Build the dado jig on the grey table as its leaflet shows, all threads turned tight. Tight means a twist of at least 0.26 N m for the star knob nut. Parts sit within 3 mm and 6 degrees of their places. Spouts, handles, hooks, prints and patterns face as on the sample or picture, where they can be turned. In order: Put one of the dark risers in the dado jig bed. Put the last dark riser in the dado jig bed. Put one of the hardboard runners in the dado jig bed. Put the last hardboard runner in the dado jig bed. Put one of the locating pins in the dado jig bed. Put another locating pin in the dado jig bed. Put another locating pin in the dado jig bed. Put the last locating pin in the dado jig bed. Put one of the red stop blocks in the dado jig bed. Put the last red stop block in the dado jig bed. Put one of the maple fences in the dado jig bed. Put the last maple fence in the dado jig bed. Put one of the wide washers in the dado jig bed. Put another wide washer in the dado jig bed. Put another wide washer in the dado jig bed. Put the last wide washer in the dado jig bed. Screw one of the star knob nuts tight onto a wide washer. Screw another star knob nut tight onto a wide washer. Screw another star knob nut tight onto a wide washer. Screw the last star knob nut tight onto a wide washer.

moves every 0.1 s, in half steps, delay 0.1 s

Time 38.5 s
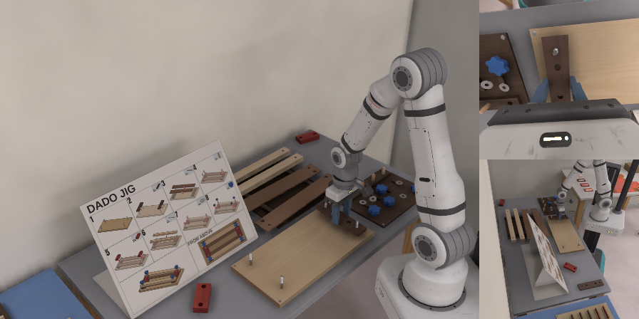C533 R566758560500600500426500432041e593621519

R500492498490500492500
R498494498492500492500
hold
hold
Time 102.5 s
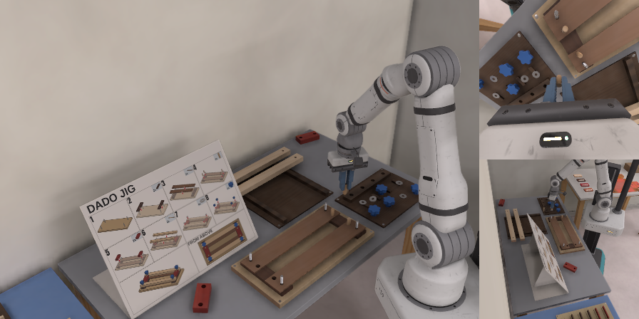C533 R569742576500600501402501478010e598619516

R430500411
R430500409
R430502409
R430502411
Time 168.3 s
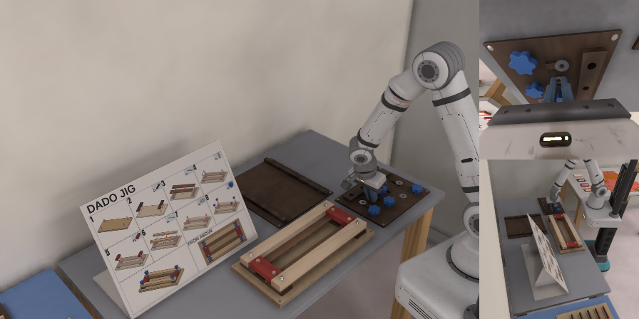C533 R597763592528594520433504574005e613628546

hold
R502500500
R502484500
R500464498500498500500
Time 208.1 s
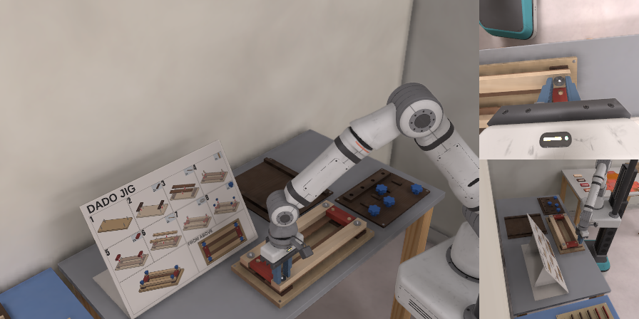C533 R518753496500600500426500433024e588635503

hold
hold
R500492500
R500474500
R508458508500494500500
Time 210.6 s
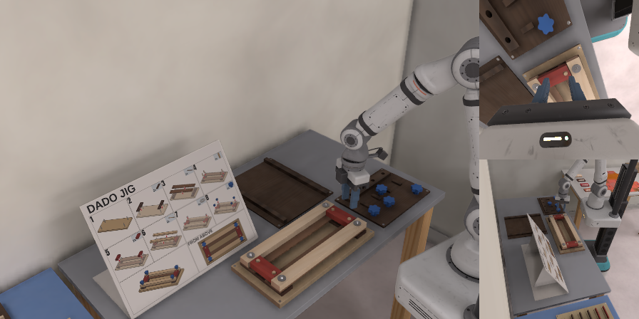C533 R573742561500600500538500407038e627617524

R559500571502462500500
R559500571500462498500
R559500571500462498500
R559502571502462500500
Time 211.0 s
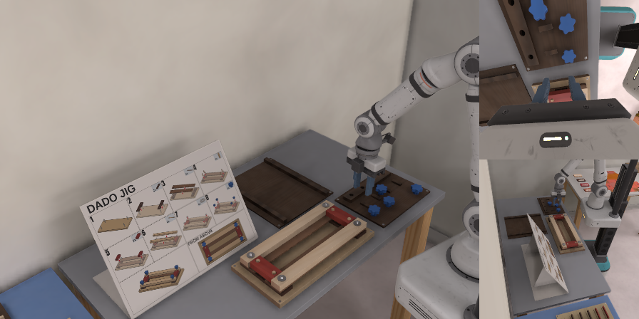C533 R584742574500600500559500419038e631617529

R559506569502462500500
R559514569502464498500
R557524569502464498500
R549536560500466500500
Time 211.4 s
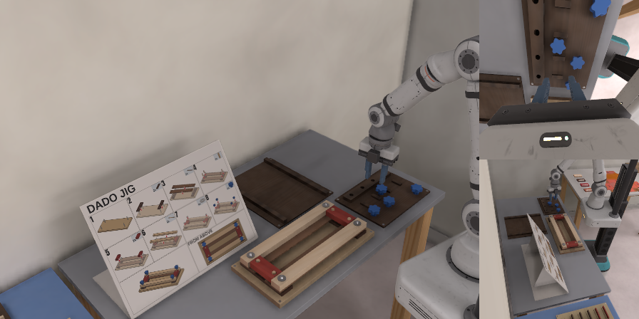C533 R598743591500600500581500441038e633619536

R534544542500472500500
R519542523502480498500
R508524508
hold
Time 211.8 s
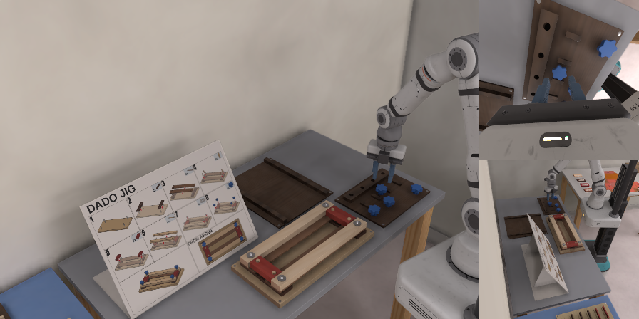C533 R606751600500600500591500459038e632622546

R500500498500500500500
hold
hold
hold
R500520500
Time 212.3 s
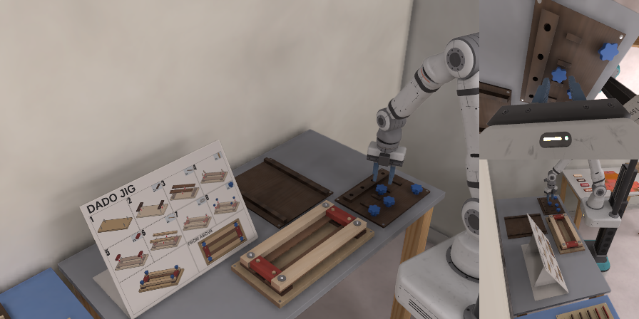C533 R606752600500600500592500460038e632623547

R500542500
R500548502
R500538500
R500520498
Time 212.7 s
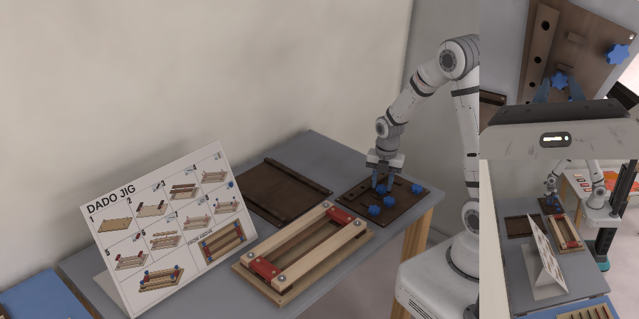C533 R606760600500600500592499460038e629625551

R500506500
hold
hold
R500500500500500500462
hold
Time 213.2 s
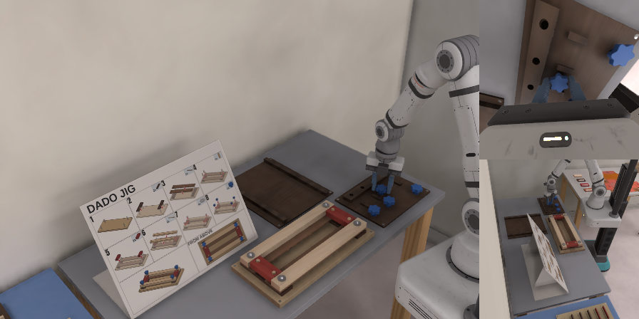C533 R606762600500600500592500460038e628627553

hold
hold
R500488500
R500470500
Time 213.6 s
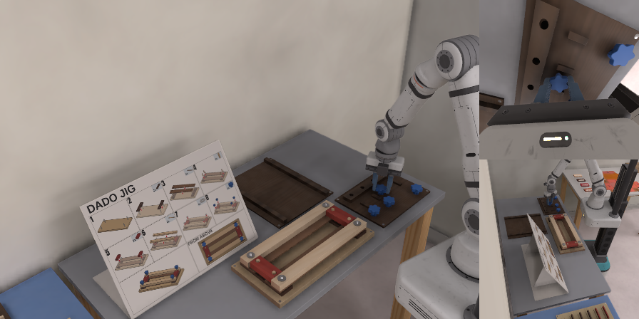C533 R606762600500600500592500460033e628627553

R492448494500494500500
R475430481500484500500
R452432464500474500500
R430450449500468500500
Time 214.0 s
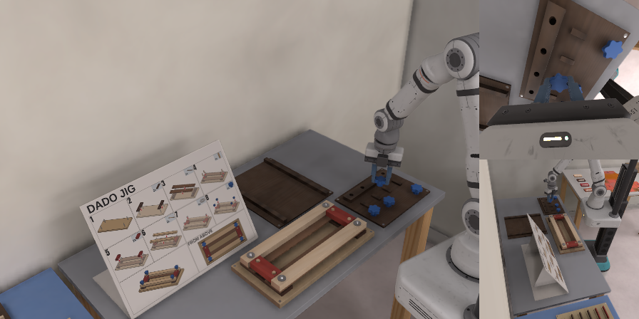C533 R602750598500600500594500467033e631622546

R419472440500464500500
R415484436498462502500
R415492434498462502500
R415496434500462500500
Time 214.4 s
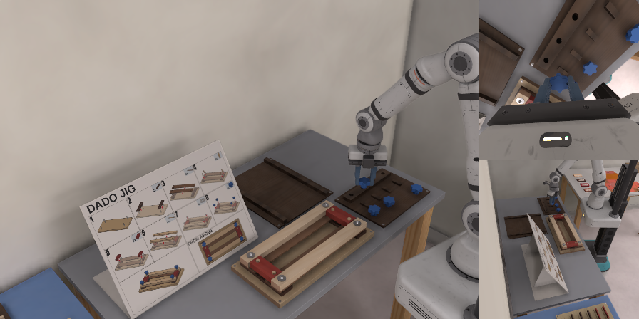C533 R586744585500600500600500493033e628620536

R413498434500462500500
R413498434498462502500
R415496436498462502500
R415498436498462500500
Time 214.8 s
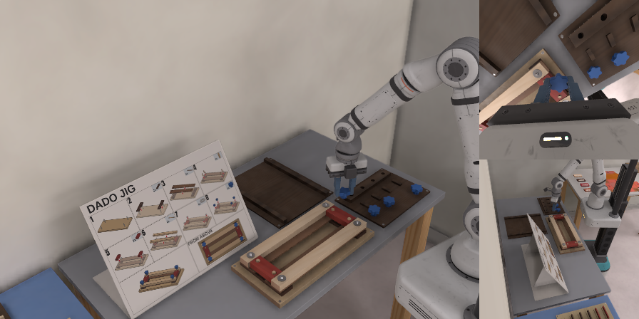C533 R568743571501600500598499521033e621620531

R413498434500462500500
R413498434500462502500
R415496436498462502500
R415496436498462500500
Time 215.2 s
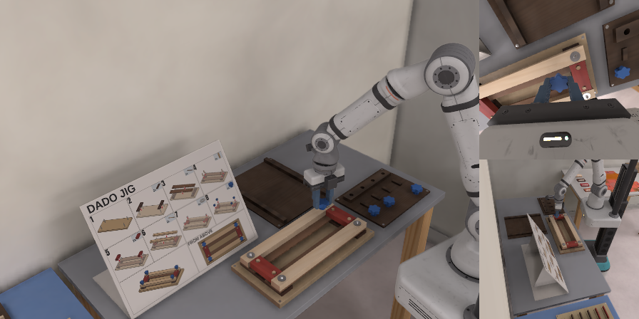C533 R549743557500600501588499547033e613622527

R413498436500464500500
R413498434500464502500
R415498436498462502500
R415496436498462500500
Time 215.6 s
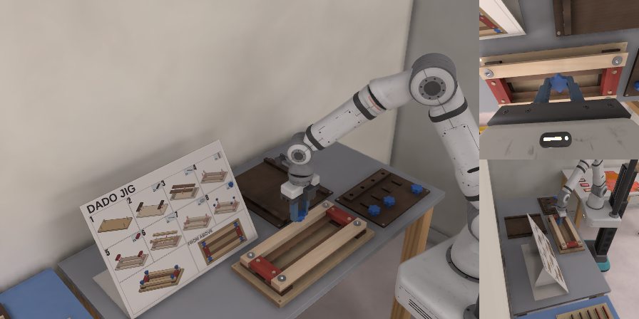C533 R533742545501600501575499567033e603626523

R415498436500462500500
R415498436500462502500
R417500436500464502500
R415504436500464500500
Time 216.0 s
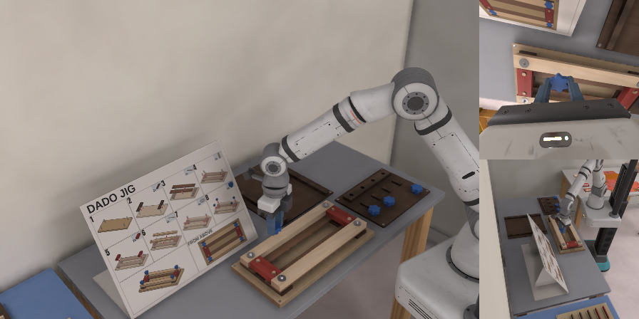C533 R513741530500600501550499587033e592633518

R425510442500466500500
R444518457498474502500
R467516474498484502500
R486508489
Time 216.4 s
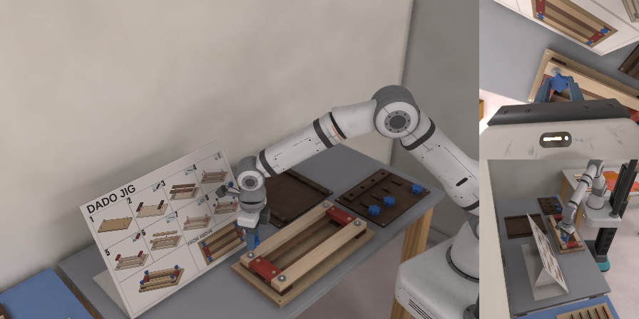C533 R499744519500600500530500595033e581641514

R496502496500498500500
hold
hold
R500502502
R500506502
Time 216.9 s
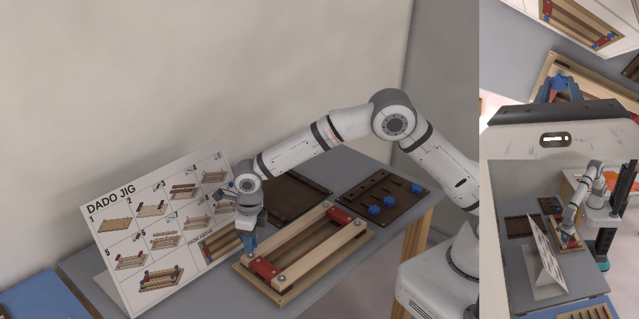C533 R498745518500600500528500596033e579643513

R500510502
R500512500
R502512500
R502512500
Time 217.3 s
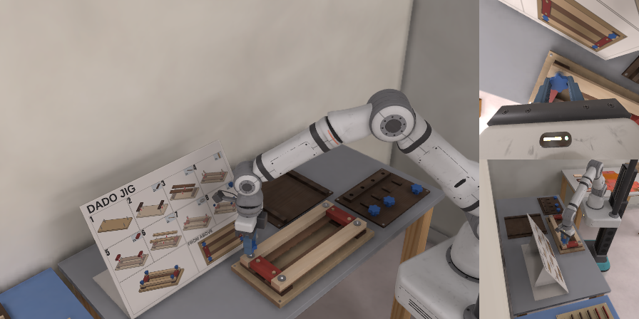C533 R498746518500600500528500596033e579643513

R500510500
hold
hold
hold
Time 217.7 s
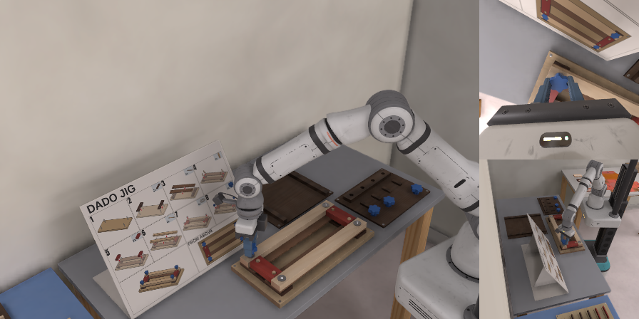C533 R498748518500600500528500596033e578644513

hold
R500500500500546500500
R500500500500592500500
R500500500500612500500
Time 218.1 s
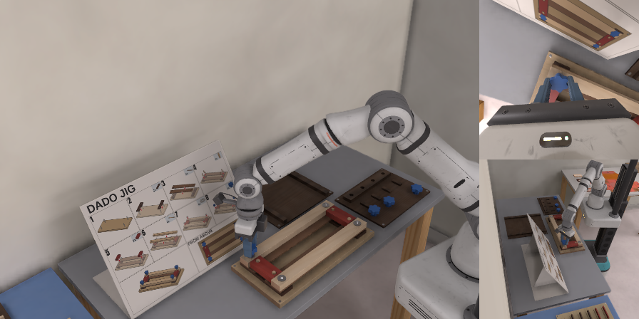C533 R498749518500600500540500592033e578644513

R502498502500614500500
R502498502500616500500
R502498502500616500500
R502498502500614500500
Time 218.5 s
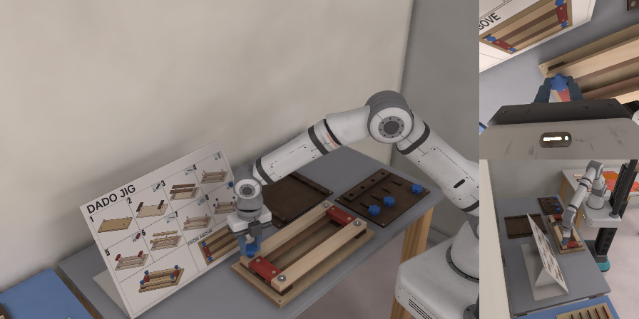C533 R498749518500600500591500542033e578644513

R502498502500614500500
R502498502500614500500
R502498502500614500500
R502498502500614500500
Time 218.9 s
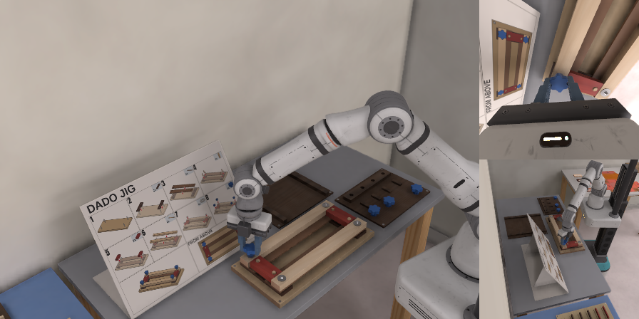C533 R498749518500600500592500461033e578644513

R502498502500616500500
R502498502500616500500
R502498502500614500500
R502498502500614500500
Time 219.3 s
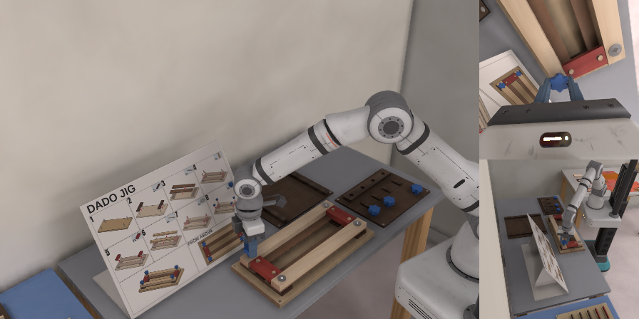C533 R498749518500600500522500403033e578644513

R502498502500614500500
R502498502500614500500
R502498502500616500500
R502498502500616500500
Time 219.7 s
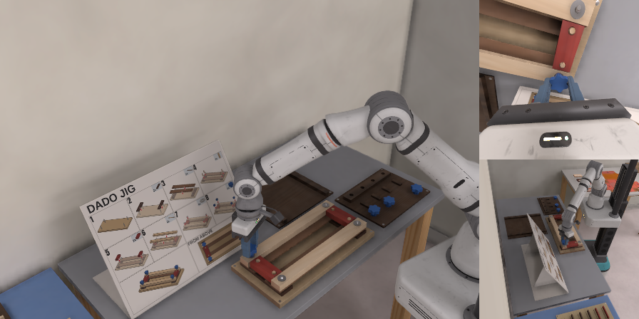C533 R498749518500600500443500418033e578644513

R502498502500614500500
R502498502500614500500
R502498502500614500500
R502498502500614500500
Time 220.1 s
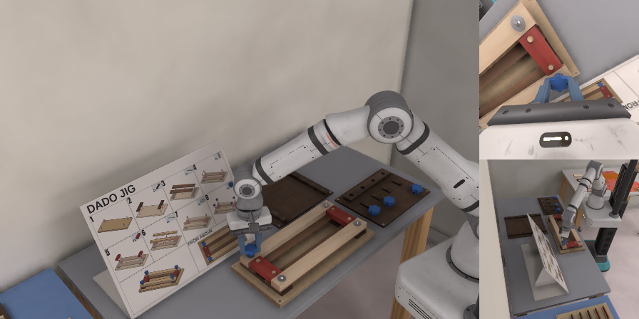C533 R498749518500600500401500488033e578644513

R502498502500616500500
R502498502500616500500
R502498502500614500500
R502498502500614500500
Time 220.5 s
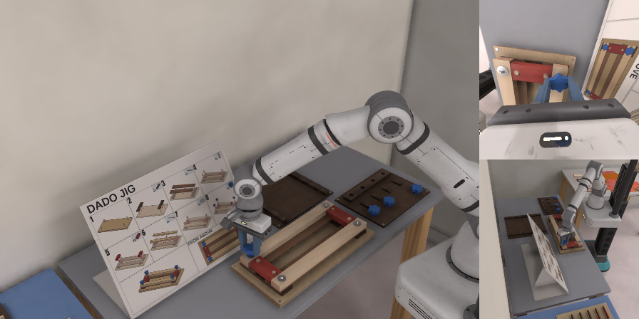C533 R498749518500600500418500557033e578644513

R502498502500606500500
R502498502500568500500
R502498502500526500500
hold
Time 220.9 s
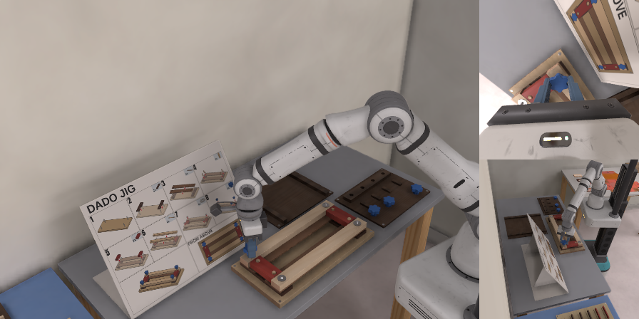C533 R498749518500600500484500599033e578644513

hold
R500500500500500500500
hold
hold
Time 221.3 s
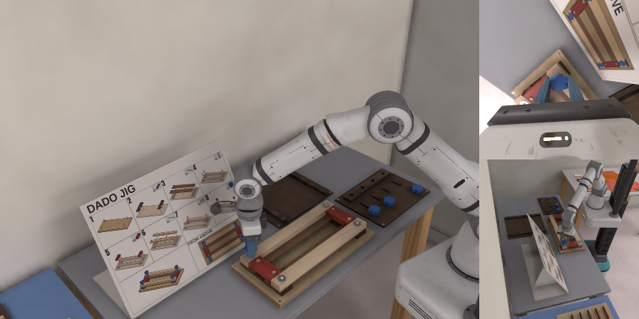C533 R498749518500600500487500599033e578644513

hold
R502498500500498500511
R502498500500490500500
R502498500500462500500
R500498500500430500500
R500500500500406500500
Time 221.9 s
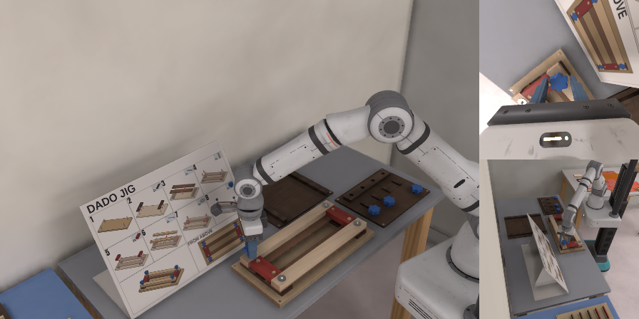C533 R498749518500600500475500597044e578644513

R500500500500392500500
R500500500500388500500
R500500500500386500500
R500500500500386500500
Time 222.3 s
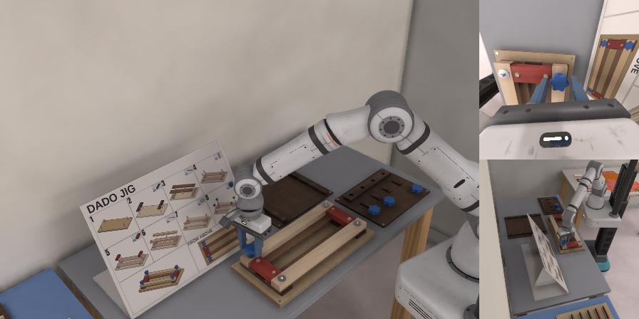C533 R498749518500600500416500555044e578644513

R500498500500386500500
R500498500500386500500
R500500500500386500500
R500500502500386500500
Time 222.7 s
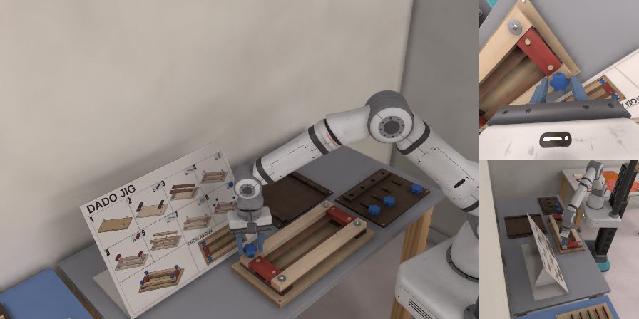C533 R498749518500600500403500474044e578644513

R500500502500386500500
R500500500500386500500
R502500498500386500500
R500500500500386500500
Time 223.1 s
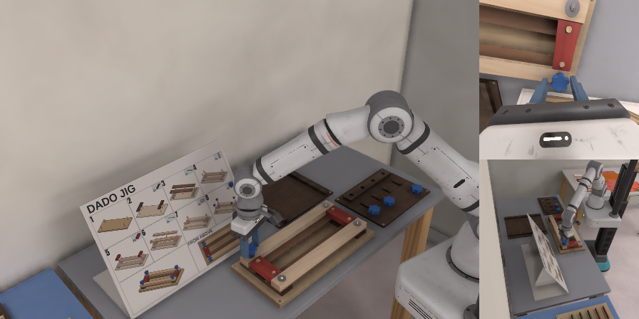C533 R498749519500600500454500411044e578644513

R500498500500386500500
R500500500502386500500
R500500500502386500500
R500500500500386500500
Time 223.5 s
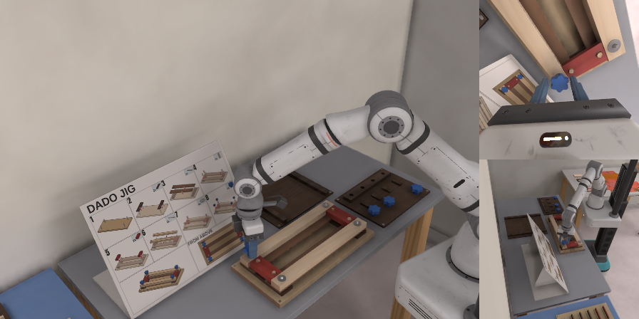C533 R498749519500600500535500406044e578644513

R500500500500386500500
R500500500500386500500
R500498498500386500500
R500498500500386500500
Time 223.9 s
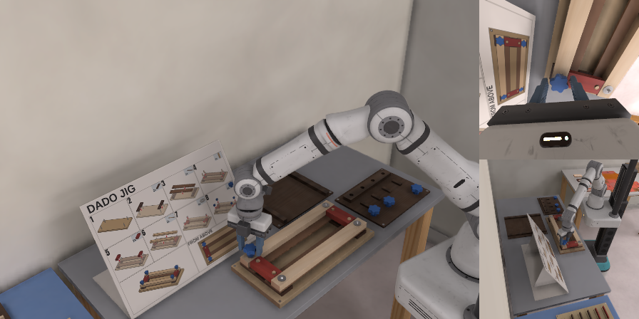C533 R498749519500600500593500463044e578644513

R500500500500388500500
R500500500500396500500
R500500500500412500500
R500500500500448500500
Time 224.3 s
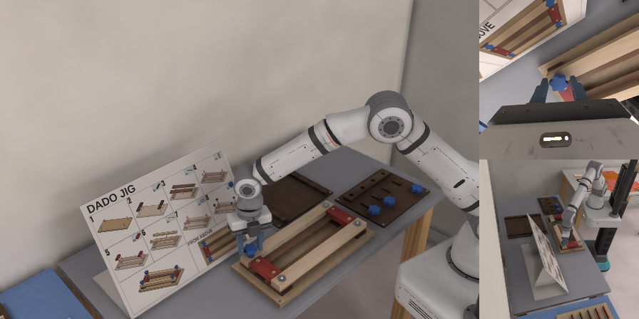C533 R498749519500600500594500533044e578644513

hold
R500500500500498500500
hold
R502498500500500500487
R502498500500502500500
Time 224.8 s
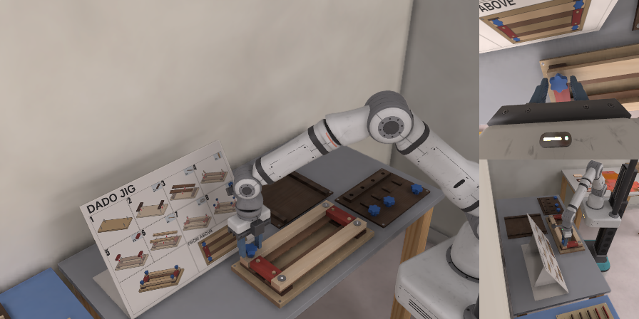C533 R498749519500600500579500561044e578644513

R500500500500510500500
R500500500500538500500
R502500500500570500500
R502500500500596500500
